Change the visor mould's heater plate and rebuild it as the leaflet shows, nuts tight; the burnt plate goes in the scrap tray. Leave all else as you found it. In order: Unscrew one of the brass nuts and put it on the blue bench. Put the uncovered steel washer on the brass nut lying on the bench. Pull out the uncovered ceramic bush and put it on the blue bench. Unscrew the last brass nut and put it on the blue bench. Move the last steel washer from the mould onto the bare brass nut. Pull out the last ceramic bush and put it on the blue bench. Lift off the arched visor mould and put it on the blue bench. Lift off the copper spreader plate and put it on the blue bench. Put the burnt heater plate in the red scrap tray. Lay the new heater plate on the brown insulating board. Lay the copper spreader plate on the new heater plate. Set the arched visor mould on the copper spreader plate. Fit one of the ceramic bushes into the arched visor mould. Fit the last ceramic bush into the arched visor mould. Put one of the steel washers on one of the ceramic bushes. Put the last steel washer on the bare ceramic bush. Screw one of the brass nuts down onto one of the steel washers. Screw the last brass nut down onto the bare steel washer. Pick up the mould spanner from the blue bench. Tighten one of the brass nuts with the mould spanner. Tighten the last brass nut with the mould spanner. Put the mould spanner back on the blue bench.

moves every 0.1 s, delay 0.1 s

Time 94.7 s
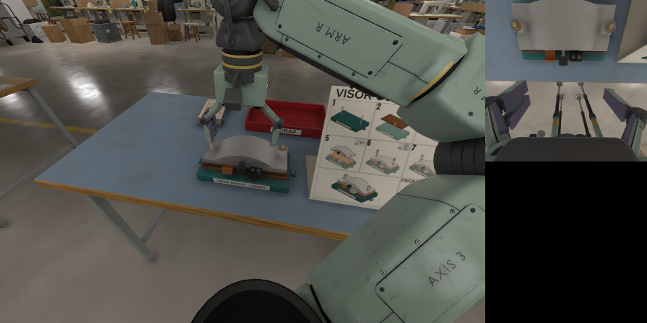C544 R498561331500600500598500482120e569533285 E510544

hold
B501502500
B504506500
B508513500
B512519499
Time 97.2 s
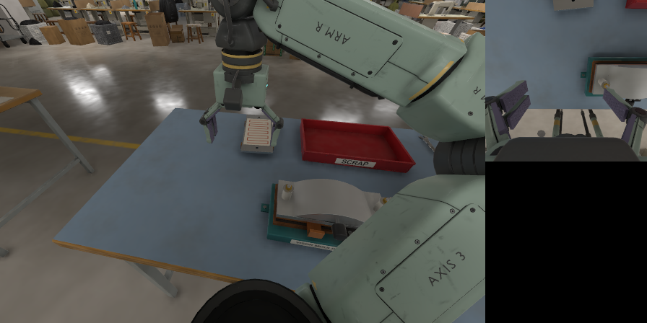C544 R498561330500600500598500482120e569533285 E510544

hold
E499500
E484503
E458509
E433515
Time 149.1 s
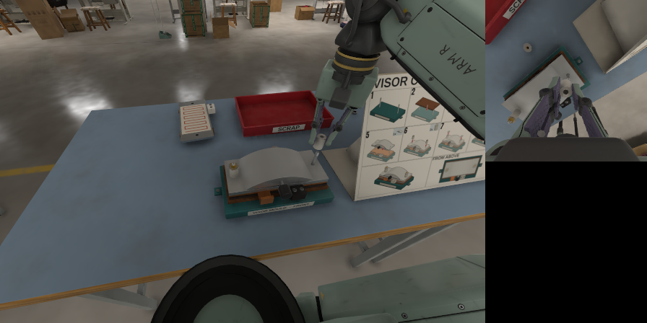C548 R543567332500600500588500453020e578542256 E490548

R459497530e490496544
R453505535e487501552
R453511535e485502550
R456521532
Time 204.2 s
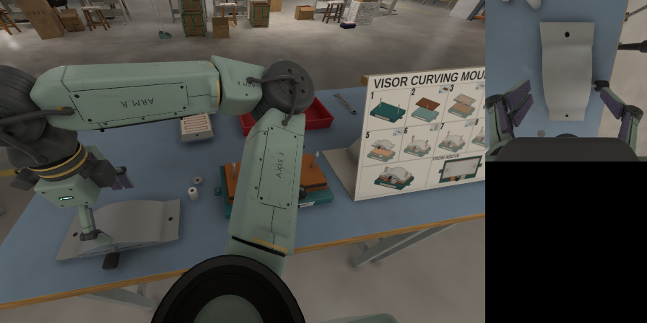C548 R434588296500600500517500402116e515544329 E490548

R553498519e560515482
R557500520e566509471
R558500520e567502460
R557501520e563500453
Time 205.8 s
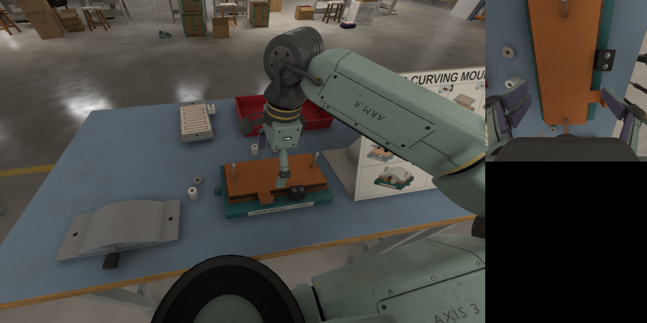C548 R518587326500600500517500401116e580549265 E490548

R499521500
R499517500
R500510500
hold
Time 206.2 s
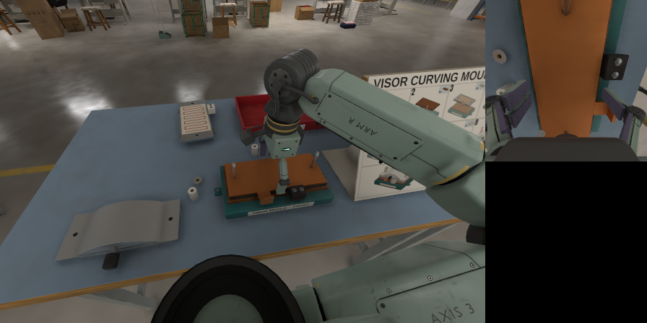C548 R518595326500600500517500401116e581553264 E490548

hold
R500500500500500500476
hold
hold
hold
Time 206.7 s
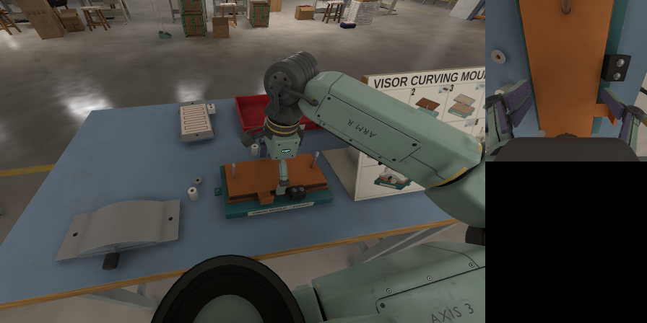C548 R518595326500600500517500401112e581554264 E490548

hold
hold
hold
hold
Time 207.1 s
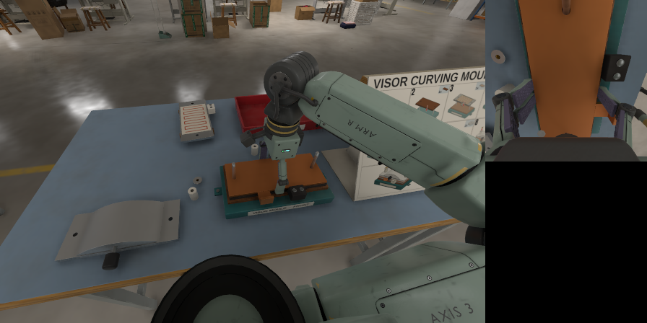C548 R518595326500600500517500401104e581554264 E490548

R499491500
R499482500
R500470500
R500459500
R500456500
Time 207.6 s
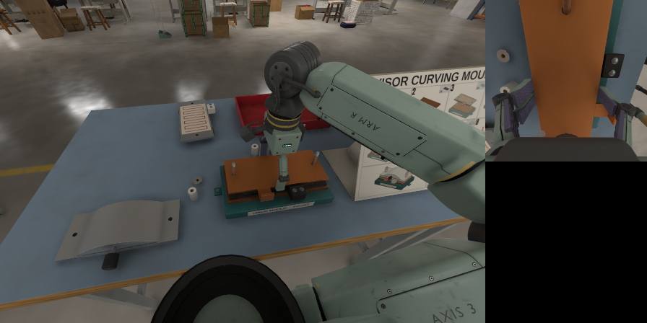C548 R518590326500600500517500401104e580551264 E490548

R499459500
R494468500
R485475502
R471485504
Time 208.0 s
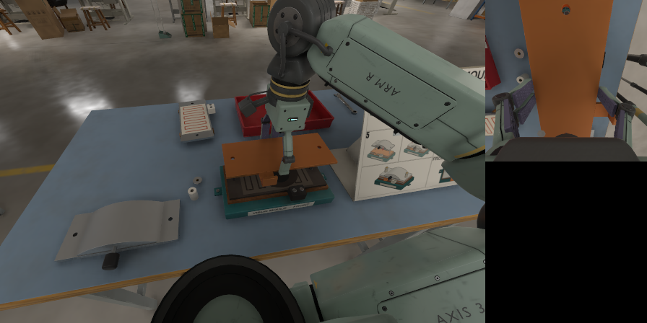C548 R517575326500600500517500401104e577544266 E490548

R457492506e485486531
R448496507e481490542
R445497507e477489543
R444496507e471483540
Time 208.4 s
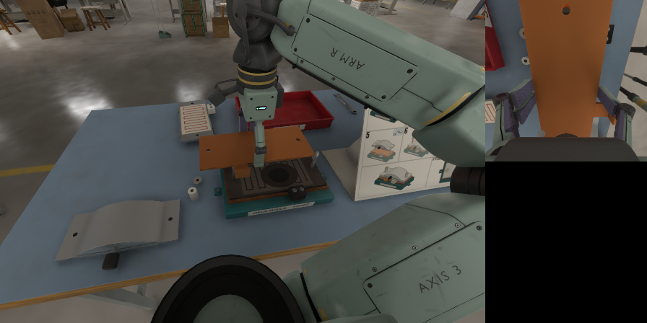C548 R502573329501600500516500401104e571538278 E490548

R443495508e468488543
R443495508e465494546
R443496508e463501548
R443496507e459502546
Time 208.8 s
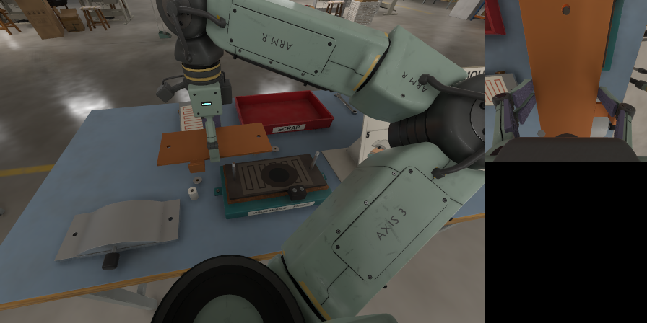C548 R479572332501600500516500401104e558534296 E490548

R443496508e456506545
R443498508e453506541
R444500508
R445506507
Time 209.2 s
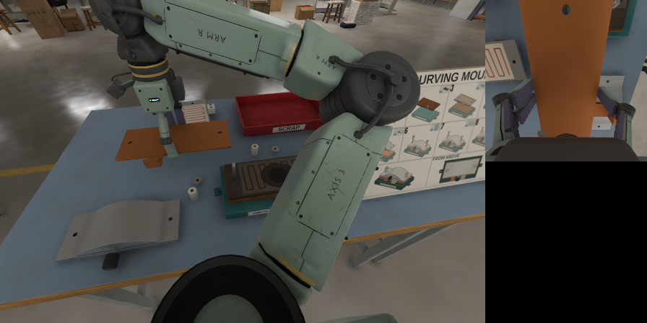C548 R455573335501600500517500401104e540535314 E490548

R447513507e454509526
R454525506e461524528
R461535506e468526524
R471544504e479523517
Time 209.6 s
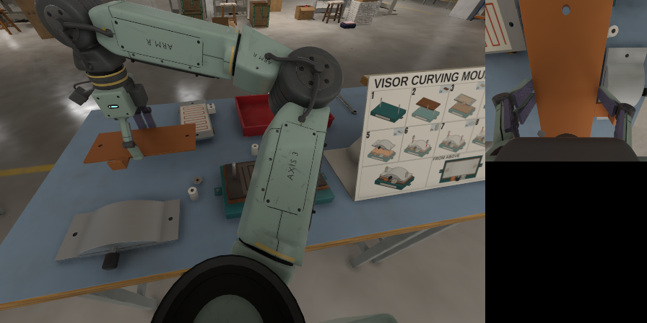C548 R434579338501600500517500401104e521539325 E490548

R481546503e488522512
R491542501e496519508
R497534500e500514505
R500523500e502510503
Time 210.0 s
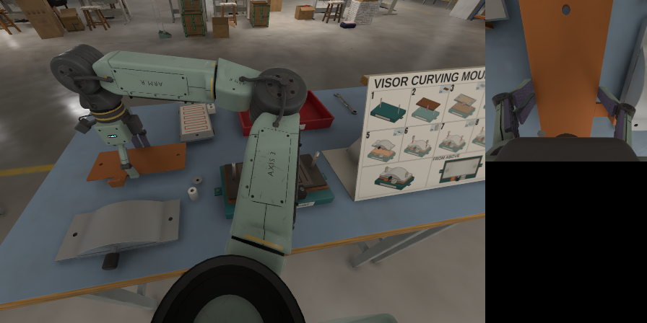C548 R425597339500600500517500401104e514548331 E490548

R501512500e502507502
R501503500e501503501
Re501500500
hold
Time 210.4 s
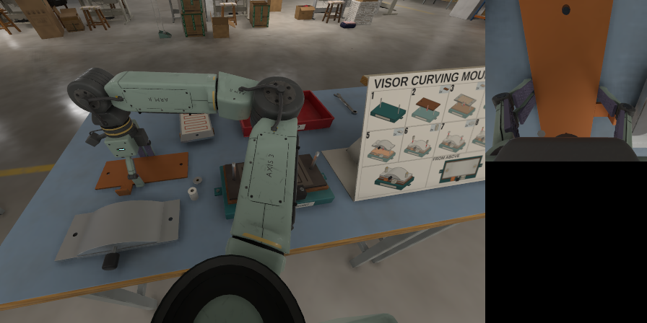C548 R425607339500600500517500401104e515552332 E490548

hold
R500500500500500500512
hold
hold
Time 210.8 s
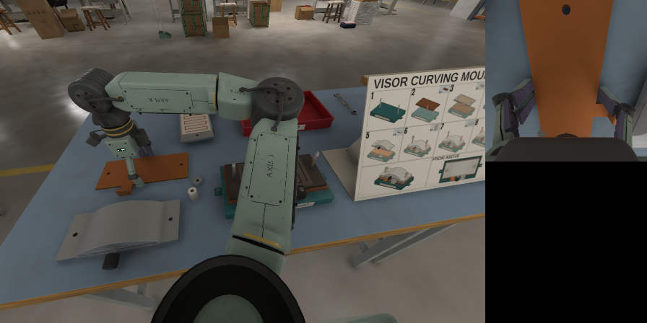C548 R424607339500600500517500401106e515552332 E490548

hold
hold
hold
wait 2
R500493500
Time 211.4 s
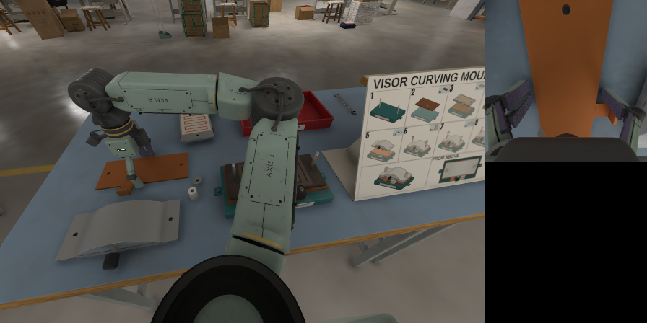C548 R424607339500600500517500401116e515552332 E490548

R501484500500500500504
R503469499
R507456499
R515449497
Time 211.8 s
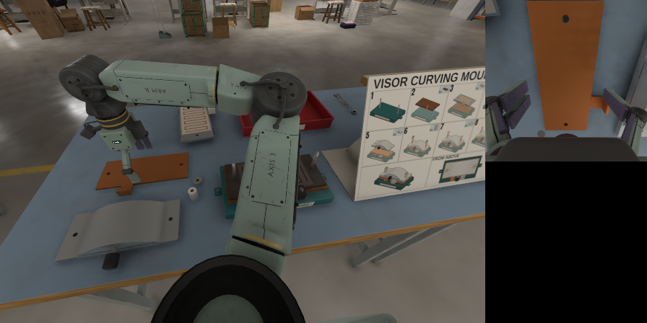C548 R425599339500600500517500401120e515549331 E490548

R525451495
R538459493
R548470491
R554483490
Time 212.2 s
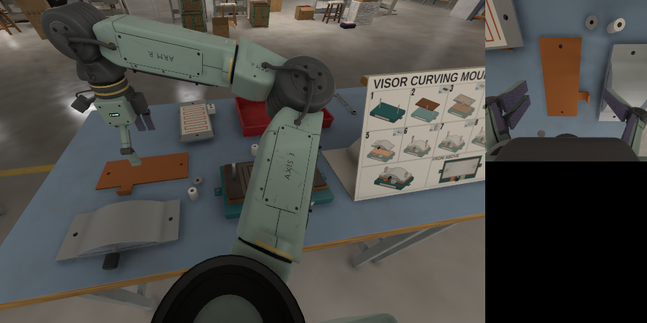C548 R437580337500600501517501401120e522541326 E490548

R556492490
R557498489
R559500489
R558500489e548506464
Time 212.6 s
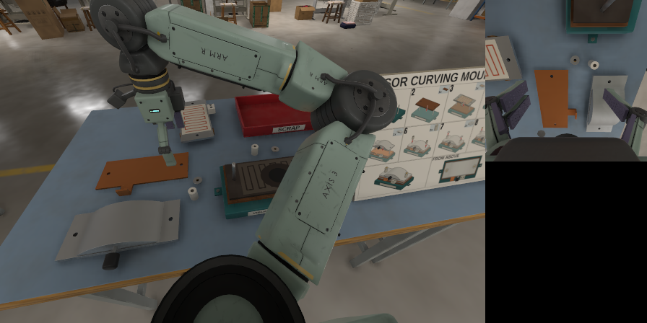C548 R460577333499600501517501401120e542543317 E490548

R557501489e546500456
R557501489e544498450
R558501489e540501448
R557500489e536500444
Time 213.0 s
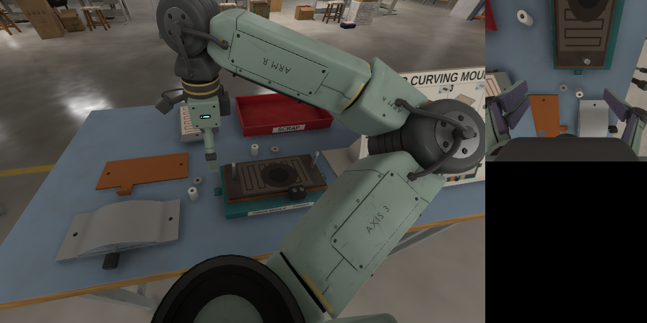C548 R480577329500600501517501401120e561545300 E490548

R553500490e529501447
R540500492e519503461
R527501495e511499472
R514501498e505497484
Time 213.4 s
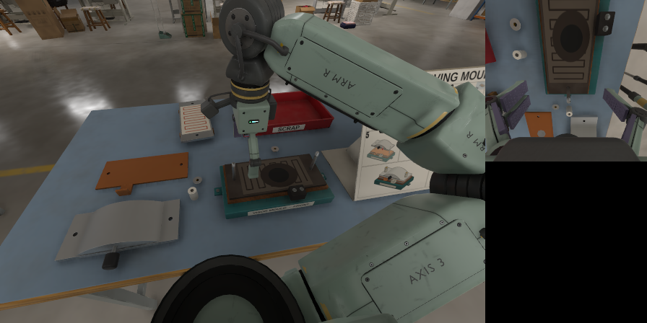C548 R502576324499600500517500401120e574546279 E490548

Re501496494
hold
hold
hold
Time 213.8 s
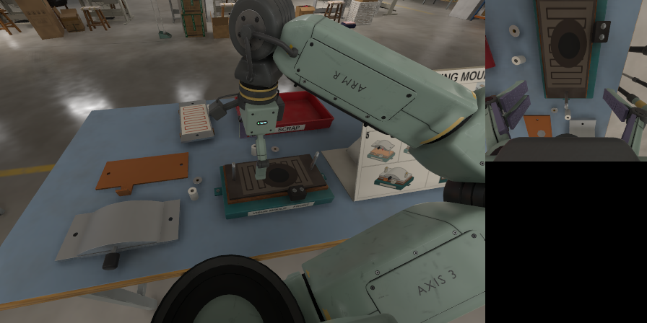C548 R505577324500600500517500401120e575545275 E490548

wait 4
R505506500
R511513501e506508491
R521525503e509507478
R527533505e511511474
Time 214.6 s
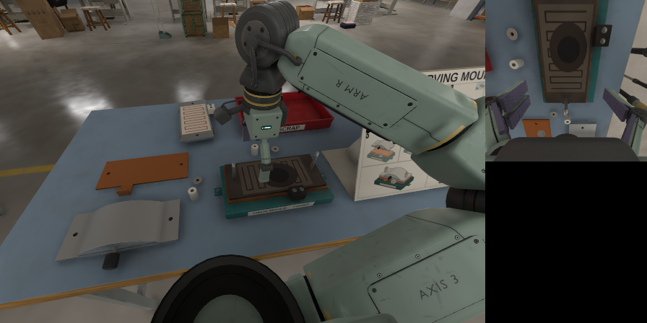C548 R507580324500600500517500401120e576547274 E490548

R527537504e512518478
R520533504
R510526502
R503517500
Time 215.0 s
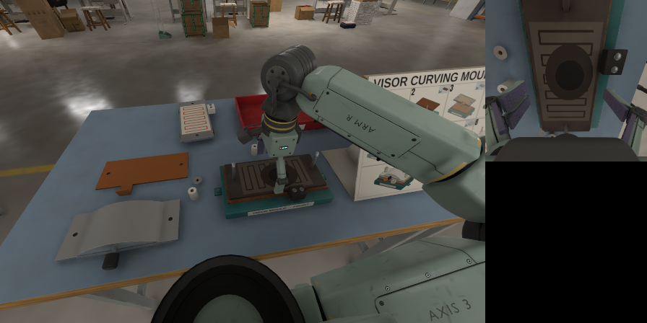C548 R517595326500600499517499401120e580553266 E490548

R500508500
R500503500
hold
R500500500500500500478
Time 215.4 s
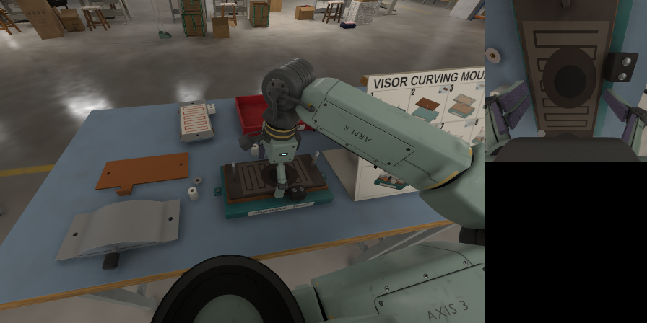C548 R517598326500600500517500401120e581556265 E490548

hold
hold
hold
hold
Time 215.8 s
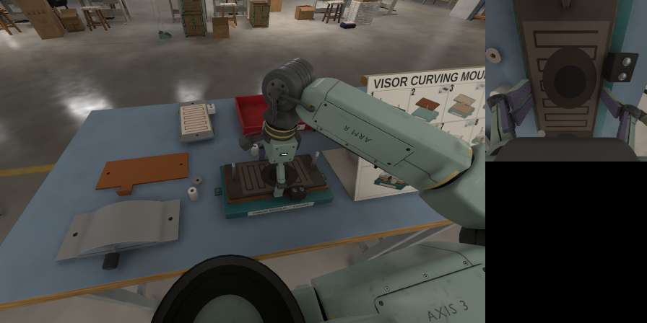C548 R518598326500600500517500401110e581556265 E490548

hold
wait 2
R500494500
R500487500
R500478500
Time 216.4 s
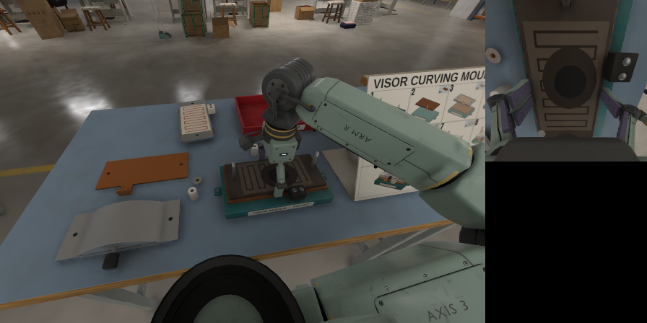C548 R517597326500600500517500401110e581555265 E490548

R500471500
R500469500
R500469500
R500471500
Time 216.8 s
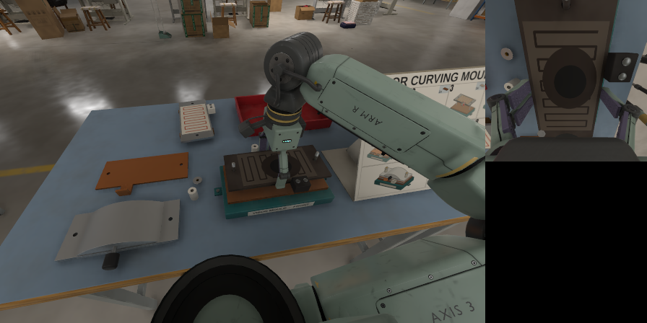C548 R517587326500600500517500401110e580551265 E490548

R500471501
R499474507
R498479515
R496487530
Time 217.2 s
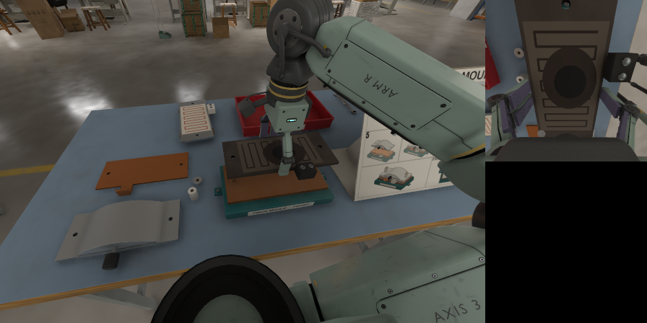C548 R517577327500600500517500401110e578545267 E490548

R495495543e486490531
R495499553e483493538
R496500558e481495540
R499499558e480498539
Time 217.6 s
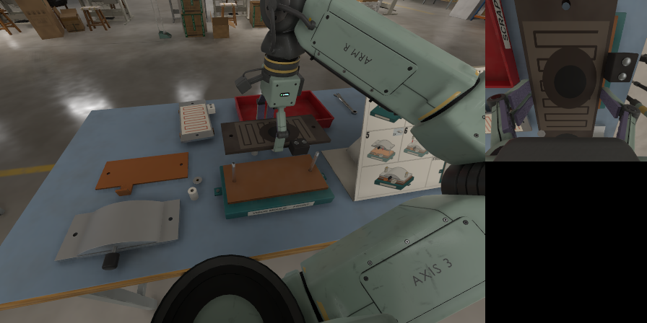C548 R516573343500600499517499401110e572542279 E490548

R502499559e478499538
R506499558e477501536
R509500557e476502534
R514499558e473502534
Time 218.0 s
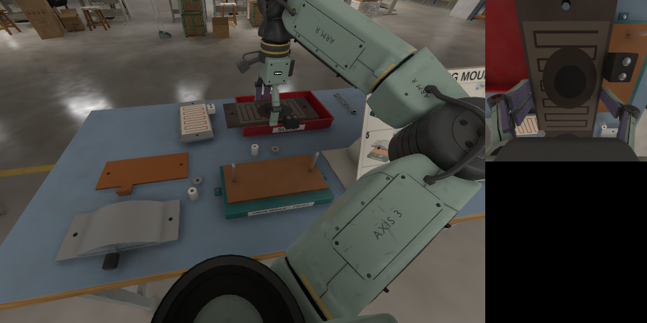C548 R516573364500600499517499401110e563541296 E490548

R517500556501499499500
R521500554
R524503553
R524513549
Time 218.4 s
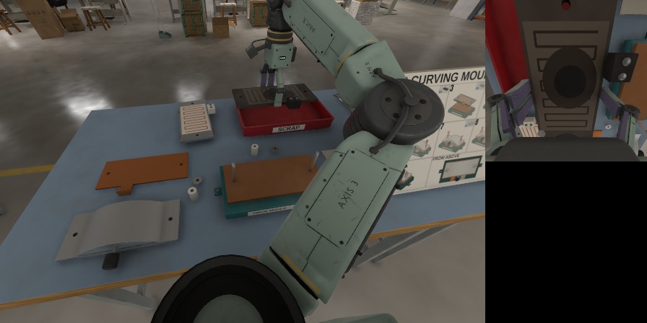C548 R522573389499600498518499402110e551543310 E490548

R522524541
R516536530
R510541519
R505534509
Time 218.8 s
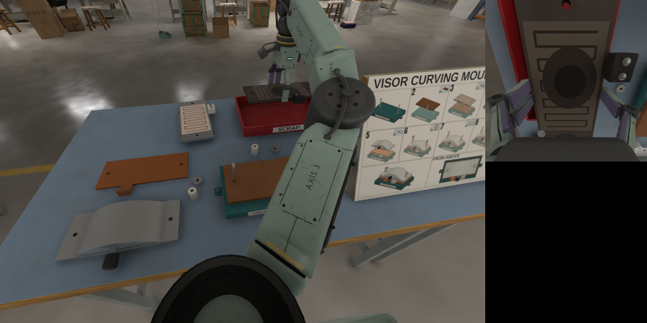C548 R530580405499600499518499402110e539548321 E490548

R503522503
R501509500501500500500
R500502499
hold
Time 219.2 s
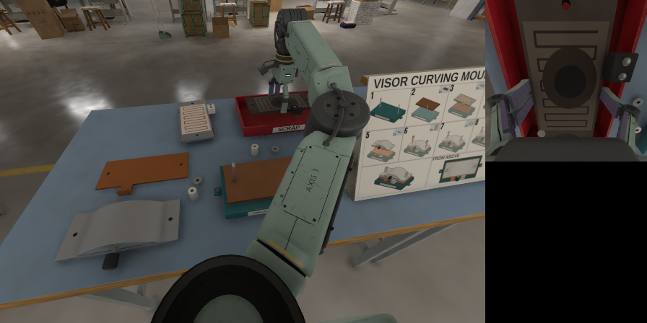C548 R532593409500600500518500402110e541554322 E490548

hold
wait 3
R500497499
hold
hold
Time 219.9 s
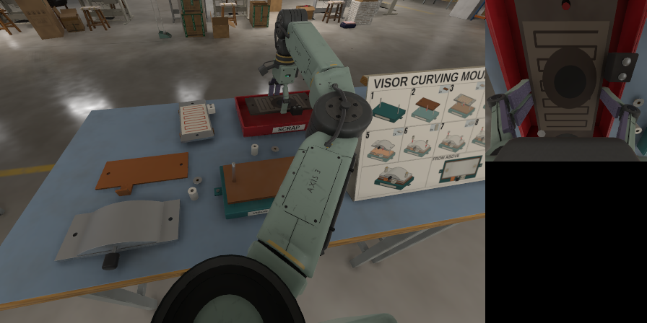C548 R532593409500600500518500402110e542554321 E490548

hold
R501506500
R502514500
R502524500
R500528500
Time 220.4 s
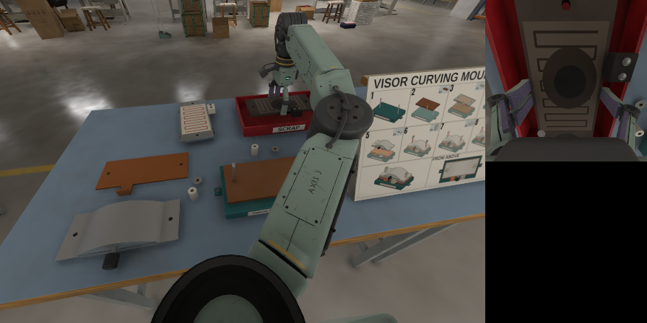C548 R532596409500600500518500402110e543555321 E490548

R500525500
R500515499
R500505499
hold
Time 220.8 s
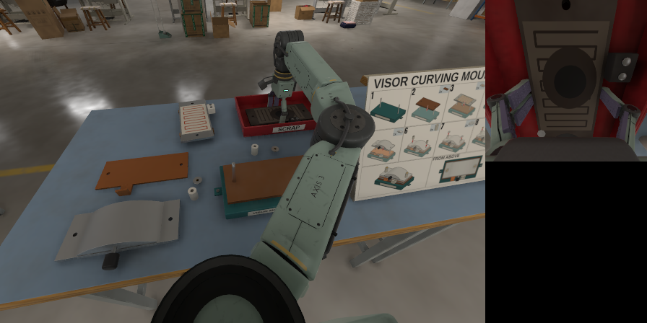C548 R532606409500600500518500402110e546560320 E490548

R500499500
hold
R500500500500500500510
R500500500500500500507
hold
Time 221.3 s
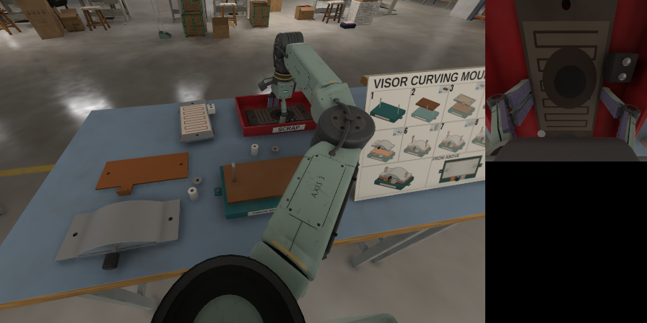C548 R532606409500600500518500402111e546560321 E490548

hold
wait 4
R500501500
hold
hold
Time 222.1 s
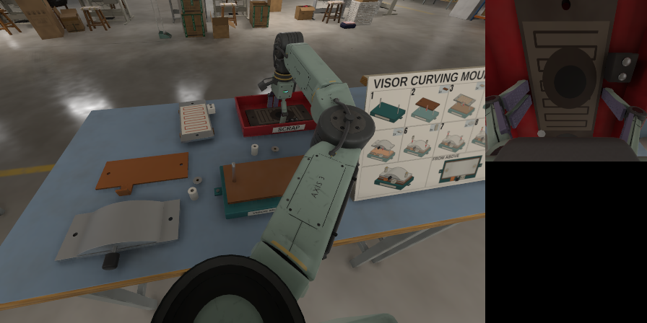C548 R532606409500600500518500402117e546560321 E490548

hold
R500492500
R500483500
R500469500
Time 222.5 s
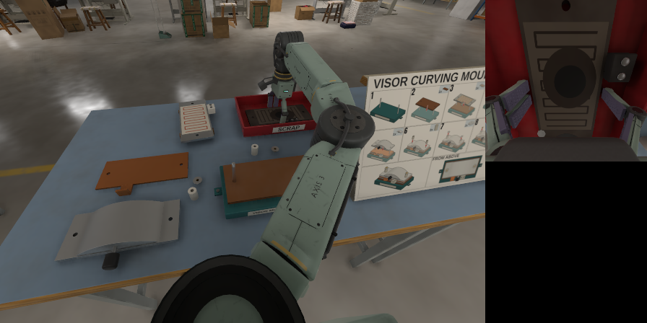C548 R532606409500600500518500402117e546560321 E490548

R499462500500499500503
R492466498500495500500
R482476495500489500500
R467487490500480500500
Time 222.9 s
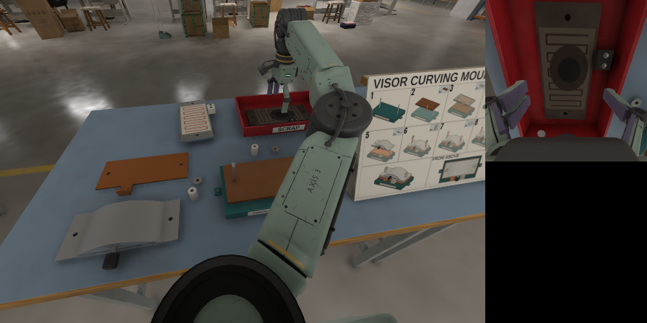C548 R530591408500600500522500403120e542553321 E490548

R454495485500472500500
R445500482500466500500
R443501482500464500500
R441501481500463500500
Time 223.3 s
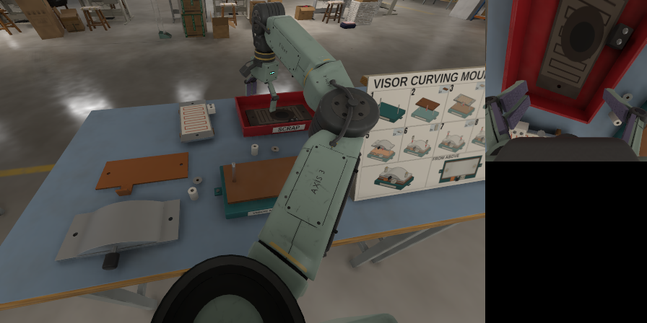C548 R512589402500600500559500419120e543551320 E490548

R443500482499465500500
R441500481499464501500
R442500482499464501500
R442500481500463501500
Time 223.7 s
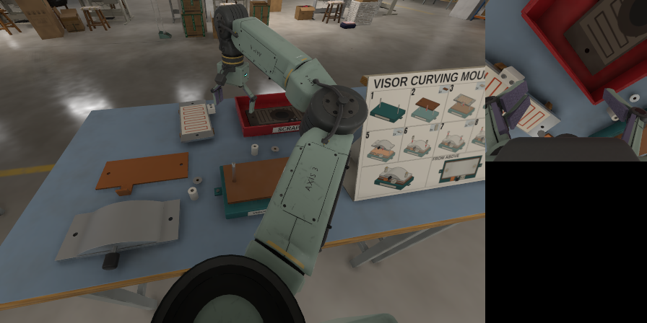C548 R491589396501600500588500453120e539552323 E490548

R444500482500465500500
R446500483500467500500
R450500484500469500500
R465501489500478501500
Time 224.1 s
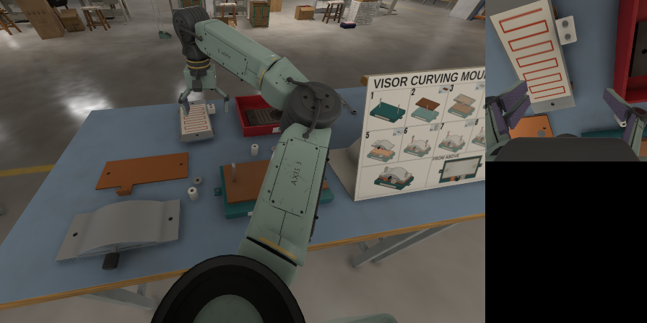C548 R465589387501600500600499508120e530552327 E490548

R478501493500487501500
R491501497499494501500
hold
R501500500500500500500
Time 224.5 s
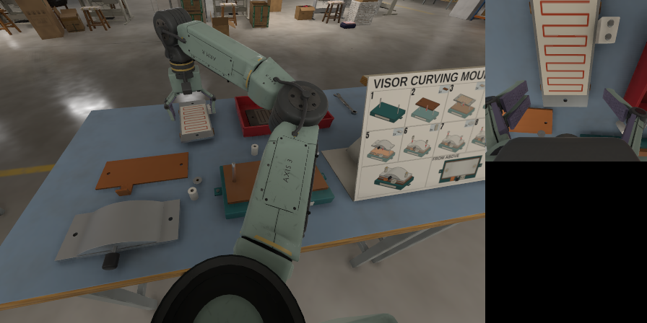C548 R457590384500600500597500525120e525553329 E490548

R501500501
hold
hold
hold
hold
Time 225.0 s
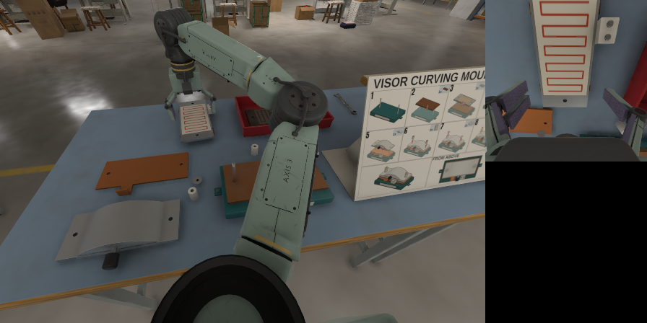C548 R457590385500600500597500525120e525553329 E490548

hold
R497506508
R494512518
R491521528
R491526530
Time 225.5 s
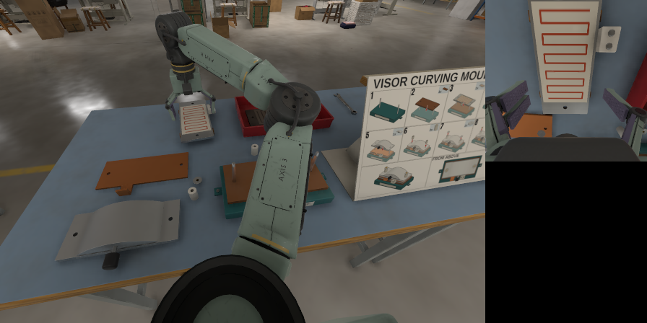C548 R456592388500600500597500525120e522554331 E490548

R493526521
R497521509
R499511501
R500504500
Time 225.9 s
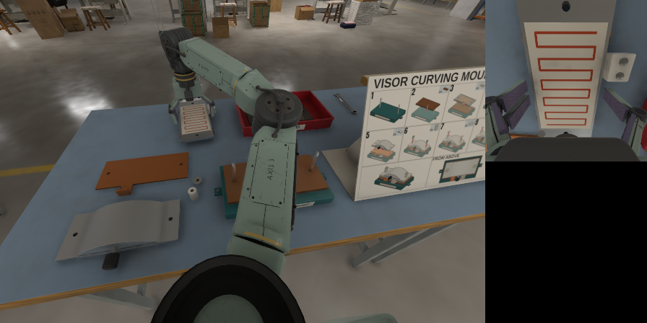C548 R453602396500600499597500525120e516559334 E490548

hold
R501500500500500500478
hold
R500500500
hold
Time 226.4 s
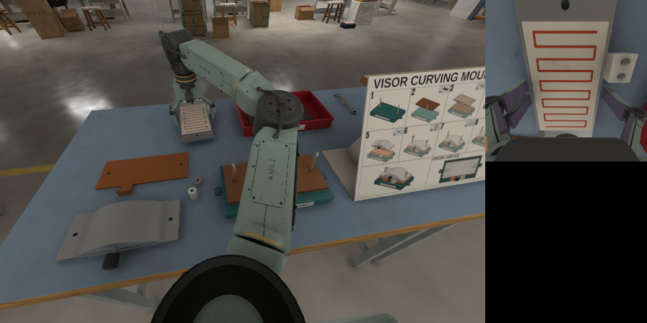C548 R454603396500600500597500525116e516559334 E490548

hold
hold
hold
hold
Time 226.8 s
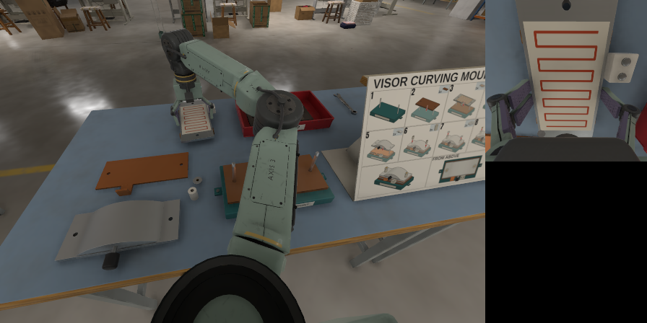C548 R453603396500600500597500525110e516559334 E490548

R500497500
R500492500
R501477499
R502463497500502500500
R507450492501506500500
